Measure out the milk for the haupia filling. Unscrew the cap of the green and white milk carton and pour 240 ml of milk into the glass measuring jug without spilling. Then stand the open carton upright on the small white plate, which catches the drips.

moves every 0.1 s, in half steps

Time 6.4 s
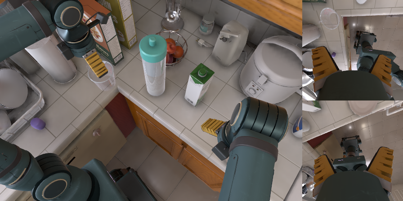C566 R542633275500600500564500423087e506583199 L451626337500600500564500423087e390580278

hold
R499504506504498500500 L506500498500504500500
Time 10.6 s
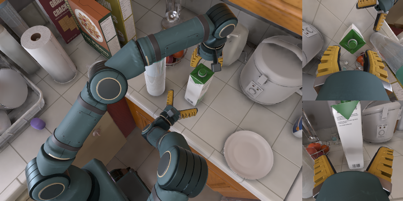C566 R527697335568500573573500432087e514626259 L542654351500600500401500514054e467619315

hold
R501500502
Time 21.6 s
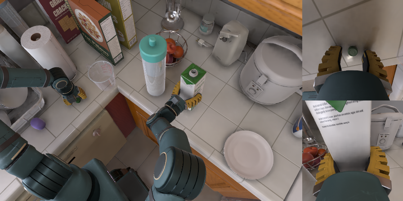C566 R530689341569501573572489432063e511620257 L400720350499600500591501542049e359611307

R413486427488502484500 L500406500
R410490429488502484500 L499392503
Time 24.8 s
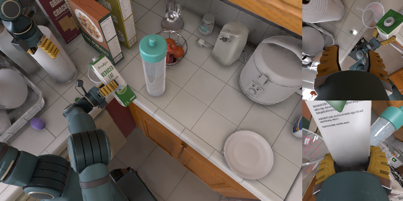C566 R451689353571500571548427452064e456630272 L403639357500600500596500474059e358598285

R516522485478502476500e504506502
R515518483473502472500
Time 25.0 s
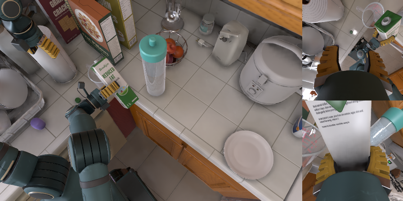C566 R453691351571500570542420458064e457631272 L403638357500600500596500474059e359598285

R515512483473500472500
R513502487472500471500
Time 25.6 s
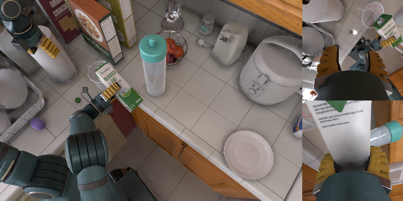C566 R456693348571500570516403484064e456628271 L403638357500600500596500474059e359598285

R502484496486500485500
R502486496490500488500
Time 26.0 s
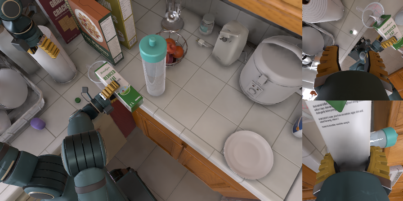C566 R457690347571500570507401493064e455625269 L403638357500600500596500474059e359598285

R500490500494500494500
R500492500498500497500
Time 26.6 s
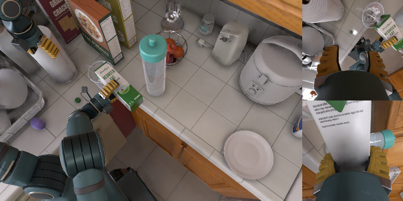C566 R457689347571500570504400496064e455625269 L403638357500600500596500474059e359598285

R502498499
hold
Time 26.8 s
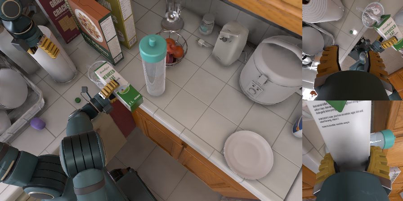C566 R457689347571500570504400496064e455625269 L403638357500600500596500474059e359598285

hold
hold
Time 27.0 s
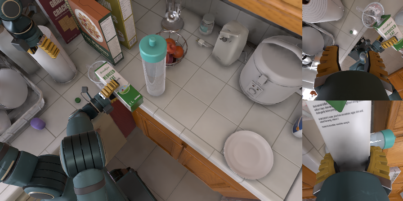C566 R457689347571500570504400495064e455625269 L403638357500600500596500474059e359598285

R500496500499500498500
R500494500498500497500
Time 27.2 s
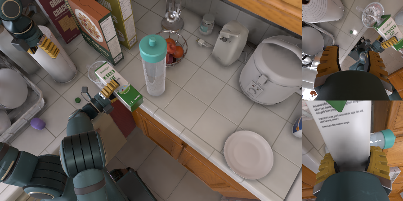C566 R457689347571500570504400496064e455624269 L403638357500600500596500474059e359598285

hold
hold
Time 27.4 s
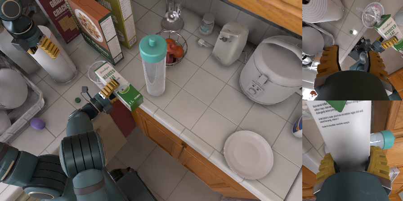C566 R457689347571500570503400497064e455624269 L403638357500600500596500474059e359598285

R499498498
hold
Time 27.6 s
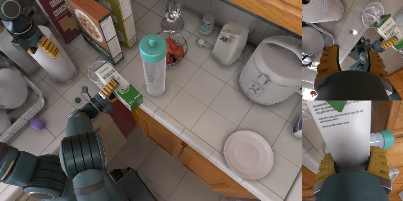C566 R457689347571500570503400497064e455624269 L403638357500600500596500474059e359598285

hold
R500496500499500498500
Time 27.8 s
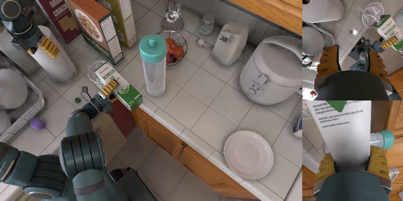C566 R457689347571500570503400497064e455624269 L403638357500600500596500474059e359598285

hold
R500496500499500498500
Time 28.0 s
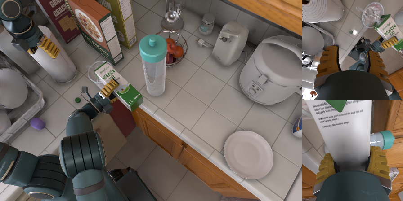C566 R457689347571500570503400497064e455624269 L403638357500600500596500474059e359598285

hold
hold
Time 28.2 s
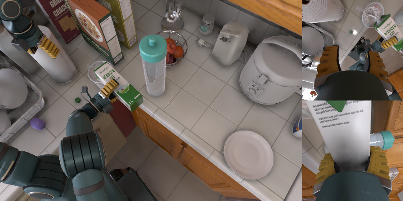C566 R457689347571500570502400498064e455624269 L403638357500600500596500474059e359598285

hold
hold
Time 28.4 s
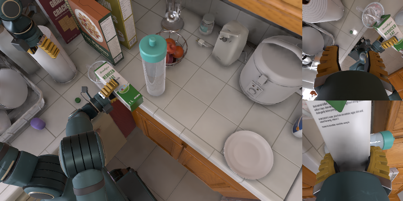C566 R457689347571500570502400498064e455624269 L403638357500600500596500474059e359598285

R500496500499500498500
R500494500497500495500
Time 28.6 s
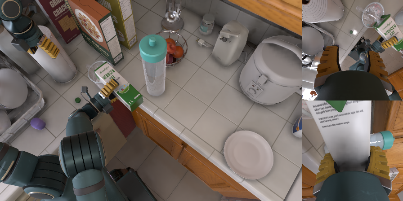C566 R457689347571500570502400498064e455624269 L403638357500600500596500474059e359598285

hold
R501496497
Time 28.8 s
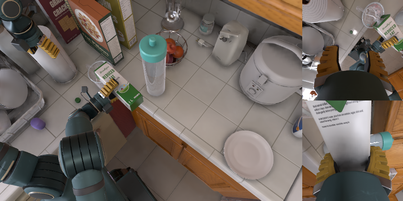C566 R457688347571500570500400499064e455624269 L403638357500600500596500474059e359598285

hold
hold
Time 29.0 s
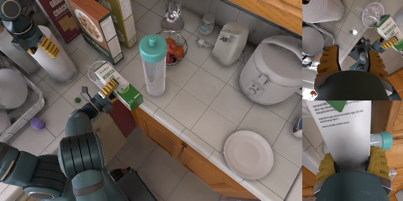C566 R457688347571500571500400499064e455624268 L403638357500600500596500474059e359598285

hold
hold
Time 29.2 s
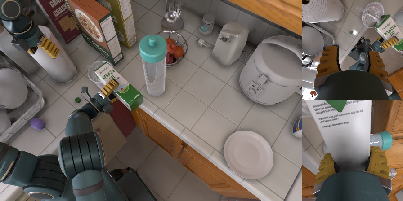C566 R457688347571500570500400499064e455624268 L403638357500600500596500474059e359598285

hold
hold
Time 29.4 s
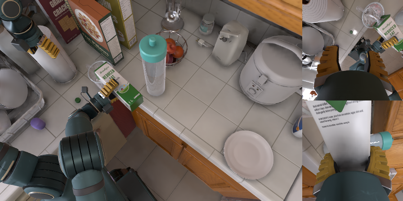C566 R457688347571500570500400499064e455624268 L403638357500600500596500474059e359598285

hold
hold
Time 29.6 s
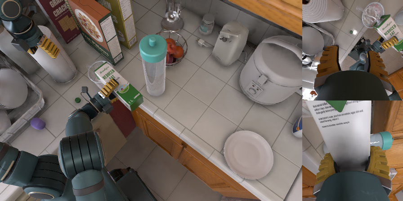C566 R457688347571500570500400499064e455624268 L403638357500600500596500474059e359598285

hold
hold
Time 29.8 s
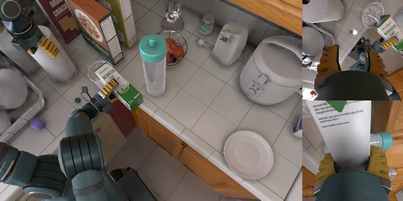C566 R457688347571500570500400499064e455624268 L403638357500600500596500474059e359598285

hold
R500496500
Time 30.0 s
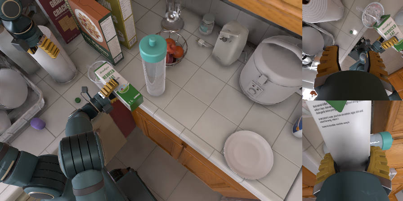C566 R457688347571500570500400499064e455624268 L403638357500600500596500474059e359598285

hold
hold
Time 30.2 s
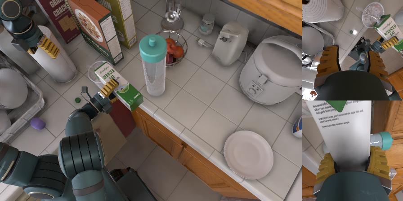C566 R457688347571500570500400499064e455624268 L403638357500600500596500474059e359598285

hold
hold
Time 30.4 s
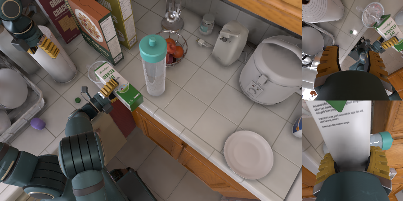C566 R457688347571500570500400499064e455624268 L403638357500600500596500474059e359598285

hold
hold
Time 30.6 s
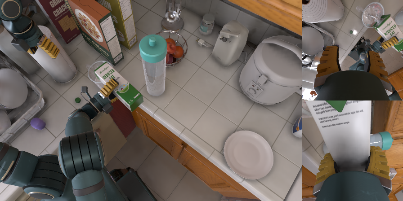C566 R457688347571500570500400499064e455623268 L403638357500600500596500474059e359598285

hold
hold
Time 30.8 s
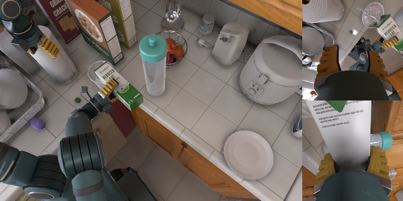C566 R457688347571500570500400499064e455623268 L403638357500600500596500474059e359598285

hold
hold
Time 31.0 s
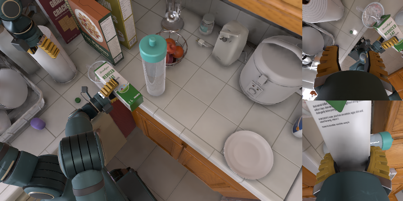C566 R457688347571500570500400499064e455623268 L403638357500600500596500474059e359598285

hold
hold
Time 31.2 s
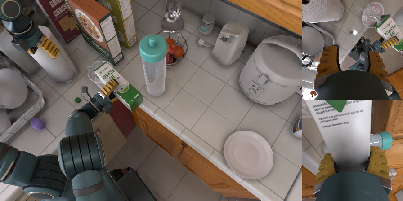C566 R457688347571500570500400499064e455623268 L403638357500600500596500474059e359598285

R500498500499500498500
hold
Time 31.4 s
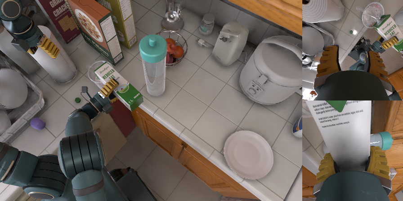C566 R457688347571500570500400500064e455623268 L403638357500600500596500474059e359598285

hold
hold
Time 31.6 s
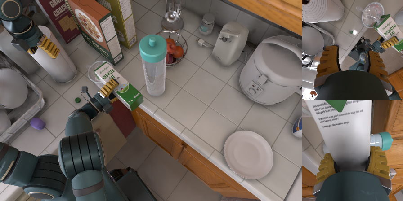C566 R457688347571500570500400500064e455623268 L403638357500600500596500474059e359598285

hold
hold
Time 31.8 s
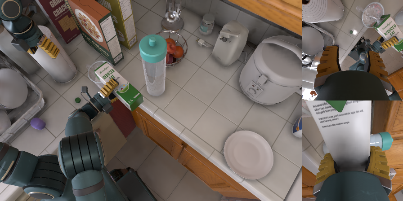C566 R457688347571500570500400500064e455624268 L403638357500600500596500474059e359598285

hold
hold
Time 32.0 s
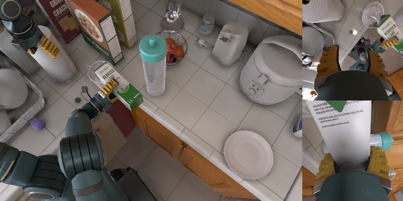C566 R457688347571500571500400500064e455624268 L403638357500600500596500474059e359598285

hold
hold
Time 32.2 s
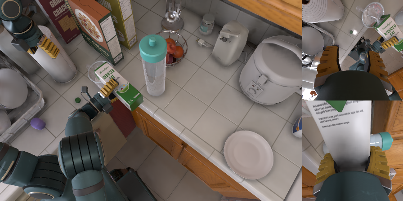C566 R457688347571500570500400500064e455624268 L403638357500600500596500474059e359598285

hold
hold
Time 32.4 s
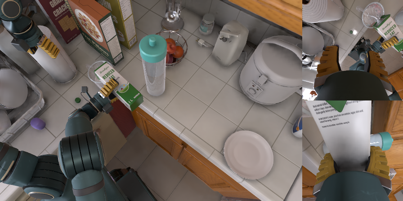C566 R457688347571500570500400500064e455623268 L403638357500600500596500474059e359598285

hold
hold
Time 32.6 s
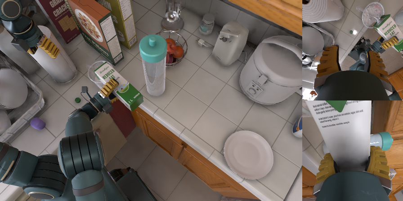C566 R457688347571500570500400500064e455623268 L403638357500600500596500474059e359598285

R500498500501500502500
R498508501508500509500
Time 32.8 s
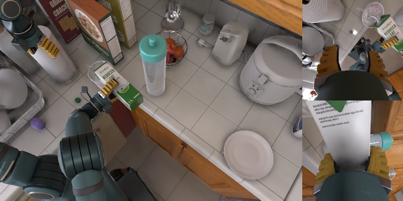C566 R457688347571500571500400500064e455623268 L403638357500600500596500474059e359598285

R498518501519500519500
R497524502525500524500
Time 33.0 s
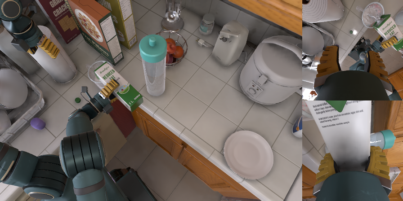C566 R457689347571500570504400496064e455625269 L403638357500600500596500474059e359598285

R495522503525500524500
R493514504524500523500
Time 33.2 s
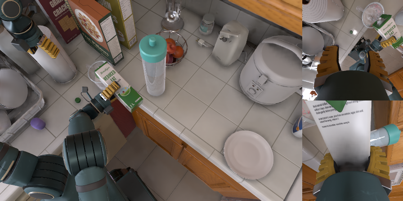C566 R456692348571500570516402484064e455627270 L403638357500600500596500474059e359598285

R493506504522500519500
R494500506517500515500
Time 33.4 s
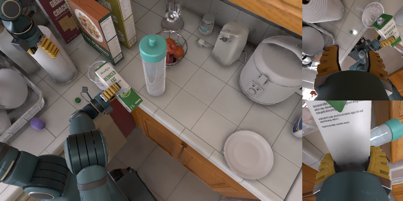C566 R456693348571500570522405478064e455629271 L403638357500600500596500474059e359598285

R496498505511500510500
R497498502505500504500
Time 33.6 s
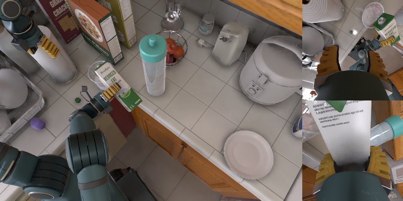C566 R455693349571500570527408472064e456629272 L403638357500600500596500474059e359598285

R498498501501500502500
hold
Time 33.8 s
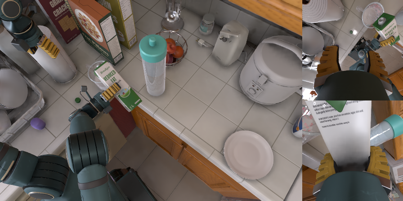C566 R455693349571500570528408471064e456630272 L403638357500600500596500474059e359598285

hold
hold
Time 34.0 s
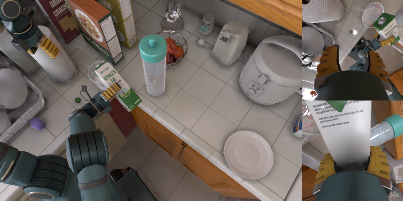C566 R455693349571500570528409471064e456630272 L403638357500600500596500474059e359598285

hold
hold
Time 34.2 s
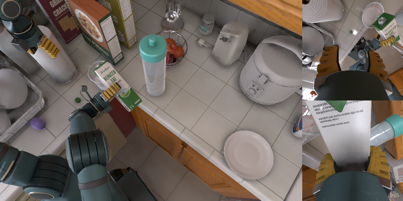C566 R455693349571500570528409471064e456630272 L403638357500600500596500474059e359598285

hold
hold
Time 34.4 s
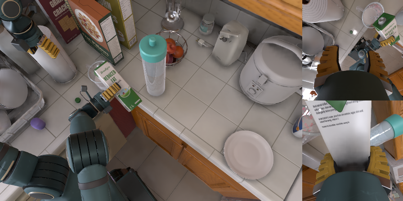C566 R455693349571500570528409471064e456630272 L403638357500600500596500474059e359598285

hold
hold
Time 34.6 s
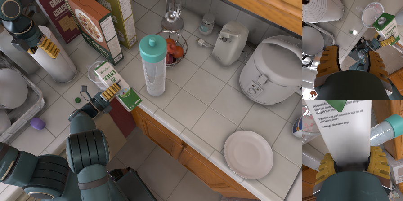C566 R455693349571500570528408471064e456630272 L403638357500600500596500474059e359598285

hold
hold
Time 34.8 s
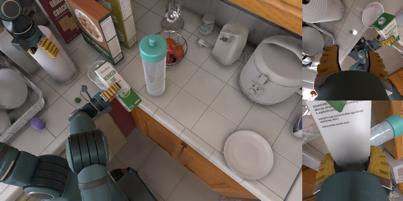C566 R455693349571500570528408471064e456630272 L403638357500600500596500474059e359598285

hold
hold
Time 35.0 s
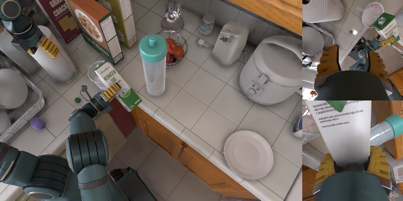C566 R455693349571500570528409471064e456630272 L403638357500600500596500474059e359598285

hold
hold
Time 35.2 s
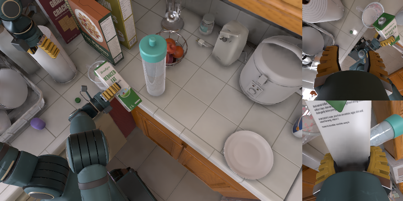C566 R455693349571500570528409471064e456630272 L403638357500600500596500474059e359598285

hold
hold
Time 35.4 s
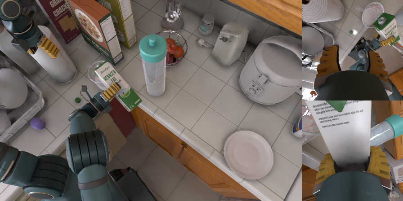C566 R455693349571500570528408471064e456630272 L403638357500600500596500474059e359598285

hold
hold
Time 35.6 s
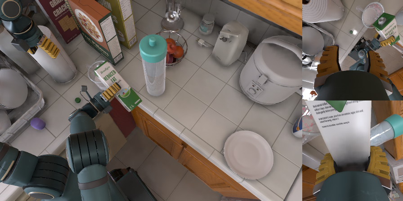C566 R455693349571500570528409471064e456630272 L403638357500600500596500474059e359598285

hold
hold
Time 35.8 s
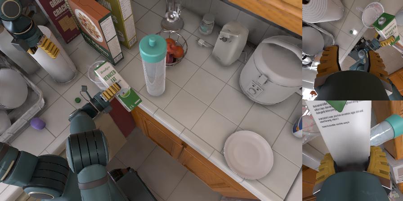C566 R455693349571500570528409471064e456630272 L403638357500600500596500474059e359598285

hold
hold
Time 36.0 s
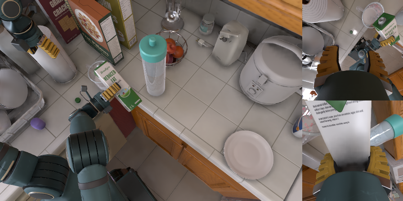C566 R455693349571500570528408471064e456630272 L403638357500600500596500474059e359598285

hold
hold
